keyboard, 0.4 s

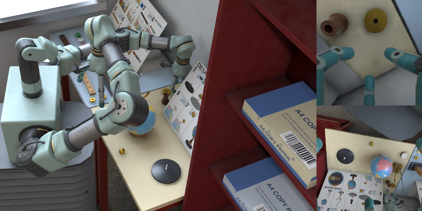R -121 1106 1193, 0 100 0, -11 0 99, 142, tips 0 -82 147, 71 41 147, -71 41 147. L 193 1471 1611, -1 100 0, -36 0 93, 53, tips 0 34 147, 30 -17 147, -30 -17 147. Base. Camera 1533, 5 70 71, 100 -7 0

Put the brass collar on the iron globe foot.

L> a38 r12 w16 e7
